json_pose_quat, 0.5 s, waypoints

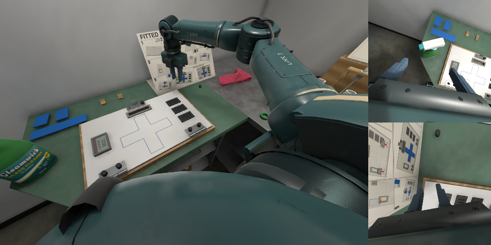R 602 -306 98, 5 -13 -99, -92 -38 1, 32. L 396 302 309, 46 7 -88, 14 -99 -1, 105. Base. Head -31 49. Camera 96 -40 419, 56 -34 -76, -52 -86 0
{"right": {"position": [0.602, -0.306, 0.098], "rotation": [0.041, 0.829, -0.554, 0.055], "gripper": 0.032}, "left": {"position": [0.396, 0.302, 0.309], "rotation": [0.020, -0.968, -0.066, -0.239], "gripper": 0.105}, "base": [0.000, 0.000, 0.000], "head": [-0.544, 0.863]}

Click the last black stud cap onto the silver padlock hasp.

{"right": {"position": [0.603, -0.444, 0.069], "rotation": [0.068, 0.862, -0.490, 0.106]}}
